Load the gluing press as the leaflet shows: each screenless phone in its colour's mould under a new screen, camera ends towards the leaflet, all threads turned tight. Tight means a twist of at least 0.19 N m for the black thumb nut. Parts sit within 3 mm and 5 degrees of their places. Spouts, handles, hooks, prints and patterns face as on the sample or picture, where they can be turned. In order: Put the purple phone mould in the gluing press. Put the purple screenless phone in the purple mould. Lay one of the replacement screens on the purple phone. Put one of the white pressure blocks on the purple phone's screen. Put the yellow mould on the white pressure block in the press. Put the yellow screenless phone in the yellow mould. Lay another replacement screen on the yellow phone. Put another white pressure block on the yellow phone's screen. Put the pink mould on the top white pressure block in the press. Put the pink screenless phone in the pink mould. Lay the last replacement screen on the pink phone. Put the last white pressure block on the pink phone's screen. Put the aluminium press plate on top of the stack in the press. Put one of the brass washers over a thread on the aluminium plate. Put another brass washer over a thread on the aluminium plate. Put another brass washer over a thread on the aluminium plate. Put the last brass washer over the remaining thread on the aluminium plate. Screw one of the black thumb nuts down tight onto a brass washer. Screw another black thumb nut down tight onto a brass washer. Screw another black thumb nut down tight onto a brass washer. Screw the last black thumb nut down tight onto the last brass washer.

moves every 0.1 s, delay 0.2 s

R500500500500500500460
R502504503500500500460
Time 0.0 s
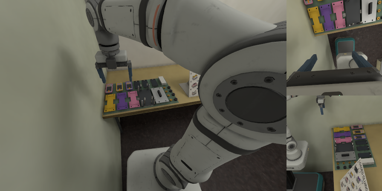C545 R469568341500600500600500509110e530514270

R504509508500499500460
R508518517500498500460
R511527526500498500460
R514534532500498500466
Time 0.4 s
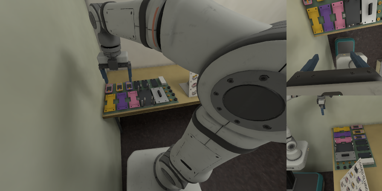C545 R471571345500600500599500510089e529514272

R515537534500498500500
R516537534500498500500
R516538535500498500500
R516538535501498500500
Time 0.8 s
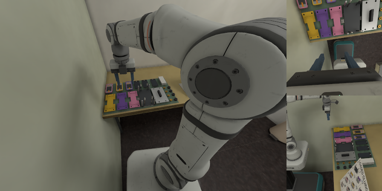C545 R477586358500600499599500513055e525515279

R516538535501498500500
R516536534501498500500
R515535533500498500500
R513529528500498500500
